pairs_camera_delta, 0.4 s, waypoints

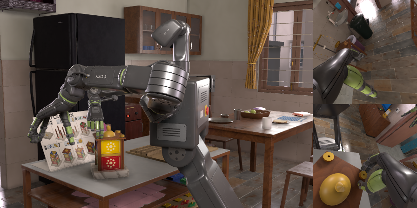R -274 149 1720, 0 99 12, 22 12 -97, 31, tips 15 24 124, 24 70 126, 6 69 125, -10 41 66, -21 39 59. L -310 110 1098, -1 99 13, 95 5 -31, 96, tips 15 12 123, 21 -106 124, 4 -106 125, -13 -107 122, -28 -104 102. Base. Camera 574, 1 -99 -12

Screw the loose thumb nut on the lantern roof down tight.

R: position x=-1 y=+0 z=-1 rotation rx=+0.6 ry=-44.9 rz=-5.7 grip=+1 thumb thumb_x=-1 thumb_y=+1 thumb_z=+0 index index_x=+0 index_y=+0 index_z=+0 middle middle_x=+0 middle_y=+0 middle_z=+0 little little_x=-1 little_y=+0 little_z=+0 | L: position x=+0 y=+1 z=-1 rotation rx=-0.2 ry=+0.0 rz=-0.4 | base forward=+0 left=+0 turn_left=+0.0
